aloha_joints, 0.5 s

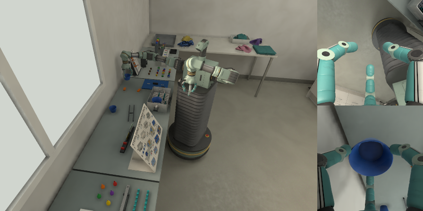R joints 109 97 -99 64 -138 121 29, 243 -764 116, 0 0 -100, 25 97 0, 78, tips 0 -46 146, 42 24 146, -41 23 146. L joints 122 25 -89 94 -105 127 -63, 441 92 344, 0 0 -100, 0 -100 0, 54, tips 0 35 146, 30 -17 146, -30 -17 146. Torso joints 324. Base. Camera 1548 558 1143, -65 -44 -63, -57 82 2
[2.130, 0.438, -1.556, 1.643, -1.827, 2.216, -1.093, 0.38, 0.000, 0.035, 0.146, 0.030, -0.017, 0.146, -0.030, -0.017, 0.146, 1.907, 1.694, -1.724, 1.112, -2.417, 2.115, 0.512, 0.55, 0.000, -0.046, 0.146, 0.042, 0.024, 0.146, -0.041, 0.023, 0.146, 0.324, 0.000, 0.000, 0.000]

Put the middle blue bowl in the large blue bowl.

[2.129, 0.438, -1.556, 1.643, -1.827, 2.216, -1.093, 0.38, 0.000, 0.035, 0.146, 0.030, -0.017, 0.146, -0.030, -0.017, 0.146, 1.839, 1.733, -1.534, 1.500, -2.533, 2.373, 0.473, 0.45, 0.000, -0.037, 0.145, 0.029, 0.018, 0.144, -0.029, 0.017, 0.144, 0.324, 0.000, 0.000, 0.000]
